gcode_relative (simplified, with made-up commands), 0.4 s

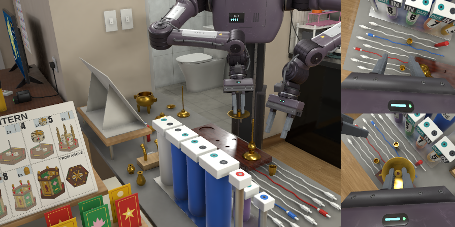R 383 23 233, 48 13 -87, 26 -97 0, 17. L 492 166 213, 36 -21 -91, -50 -87 0, 50. Base. Camera 1552 199 733, -86 -33 -39, -34 94 -5

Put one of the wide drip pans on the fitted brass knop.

T1 G91 G1 X-12.4 Y44.7 Z-4.6 A0.0 B0.0 C0.0 S0.3
T2 G91 G1 X0.1 Y0.4 Z-0.1
